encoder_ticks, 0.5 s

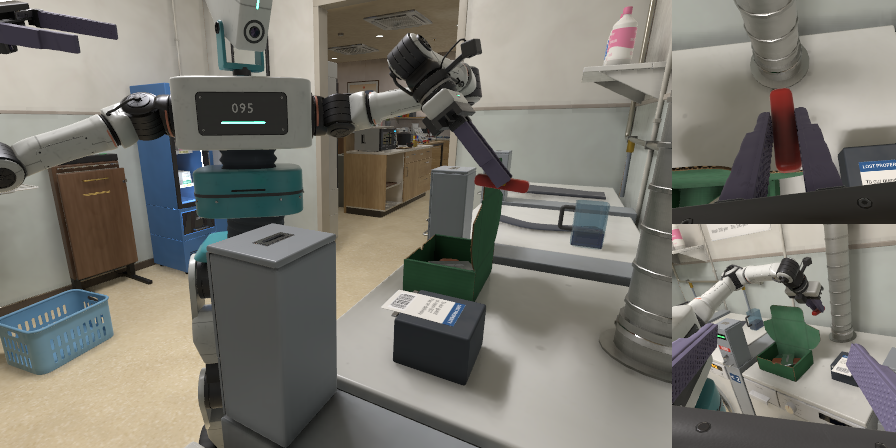R joints 48 56 5 104 -40 88 -10, 356 -214 1343, 3 99 -15, 94 -8 -32, 128. L joints 117 66 -105 115 -116 100 95, 496 437 1118, 40 51 -77, 79 -62 0, 23. Torso joints 402. Base. Camera 1065 62 1206, -95 16 -26, 17 99 -1
2596,2683,2110,3235,1591,3045,1937,128,3379,2797,858,3356,728,3188,3125,23,402,0,0,2048

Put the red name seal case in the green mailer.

2598,2683,2109,3235,1591,3045,1938,128,3333,2781,860,3553,793,3305,3424,0,401,0,0,2048
